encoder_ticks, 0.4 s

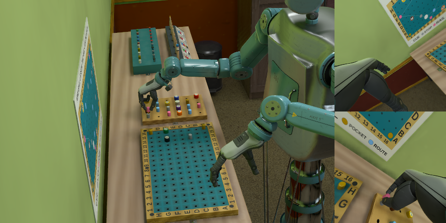R joints 12 34 8 83 21 -59 17, 487 -514 85, 6 -3 -100, 90 -42 6, 4, tips 15 32 124, 16 57 125, 6 44 67. L joints 88 84 -80 129 66 -69 50, 416 344 328, 0 0 -100, -100 0 0, 96, tips 15 12 123, 21 -106 124, 4 -106 125. Torso joints 439. Base. Camera 815 1382 1189, -18 -84 -51, -97 25 -6
2179,2434,2139,2998,2283,1381,2241,4,15,32,124,16,57,125,6,44,67,3052,3000,1134,3519,2794,1262,2615,96,15,12,123,21,-106,124,4,-106,125,439,0,0,2048

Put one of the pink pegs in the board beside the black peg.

2191,2335,2071,3095,2141,1301,2340,0,16,39,122,17,50,123,6,44,63,3052,3001,1133,3520,2794,1262,2615,96,15,12,123,21,-106,124,4,-106,125,439,0,0,2048
